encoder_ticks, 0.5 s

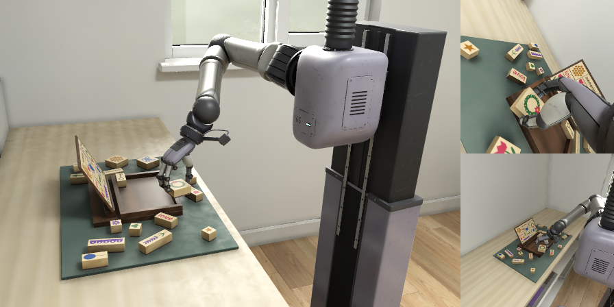R joints 120 81 32 142 -148 -50 70, 372 -173 82, 0 0 -100, 98 22 0, 47, tips 12 8 105, 20 69 106, 5 68 106, -8 35 49. Torso joints 740. Base. Camera 702 812 580, -41 -84 -37, -90 43 3
3412,2968,2411,3667,368,1477,2840,47,12,8,105,20,69,106,5,68,106,-8,35,49,740,0,0,2048

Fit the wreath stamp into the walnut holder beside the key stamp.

3377,2907,2465,3625,383,1240,3215,33,13,15,105,20,67,105,5,64,105,-8,35,49,740,0,0,2048
